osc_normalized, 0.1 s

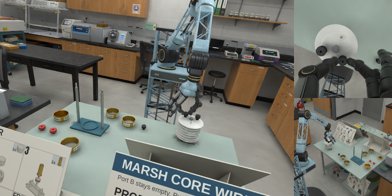R 657 206 171, 0 0 -100, 39 -92 0, 20, tips 0 -23 175, 30 99 175, 0 20 177, -30 99 175. Base. Camera 1526 152 619, -89 -17 -43, -24 96 11

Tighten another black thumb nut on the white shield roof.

[0.000, 0.000, 0.004, 0.000, 0.002, 0.008, 0.73, 0.000, 0.000, 0.000, 0.000, 0.000, 0.000, 0.000, 0.009, -0.005, 0.000, 0.000, 0.000, 0.000, 0.000, 0.000]
